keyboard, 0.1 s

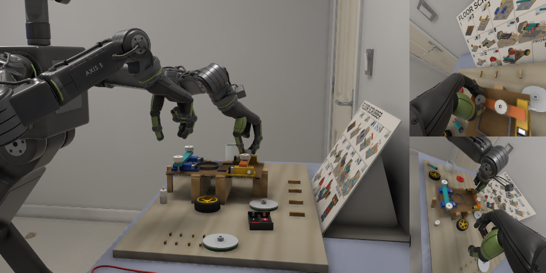R -77 177 1013, -1 100 0, 82 1 57, 42, tips 15 18 124, 24 76 125, 6 75 125, -10 40 66, -22 39 59. L 115 258 1216, -1 100 0, -86 0 -51, 15, tips 16 -31 124, 25 -60 125, 7 -62 125, -9 -40 58, -21 -40 53. Base. Camera 1221, 0 18 98, 100 1 0

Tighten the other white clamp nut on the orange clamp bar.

L> e5 x15
